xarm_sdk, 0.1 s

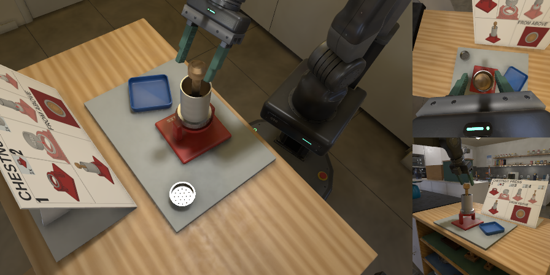R 482 -180 259, 52 -1 -85, -2 -100 -1, 62. Camera 823 82 700, -44 -28 -85, -63 78 7
arm.set_servo_cartesian([481.7, -180.2, 258.9, -179.6, -31.3, -1.6])
arm.set_gripper_position(476)

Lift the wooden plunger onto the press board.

arm.set_servo_cartesian([483.1, -181.9, 233.1, -180.2, -31.3, -1.8])
